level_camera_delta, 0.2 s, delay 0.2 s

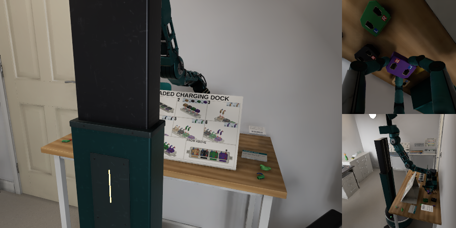R 185 376 1170, -2 100 3, -100 -3 9, 47, tips 0 -31 152, 27 16 152, -28 16 152. Base. Camera 446, 1 27 96, 100 -3 0

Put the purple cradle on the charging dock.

R469412483519515510485t500512496i483491493m517491494 B500500500
